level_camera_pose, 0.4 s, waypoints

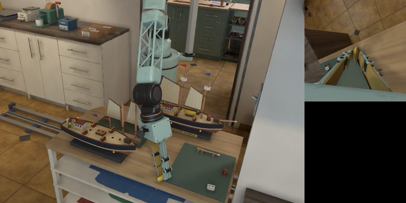R 82 801 844, 23 95 -20, -52 30 80, 32. Base. Camera 1635, 2 49 87, 100 -4 0
R521700461523595480448530580032 B500500500

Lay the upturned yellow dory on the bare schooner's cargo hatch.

R520700461523595480448530580000
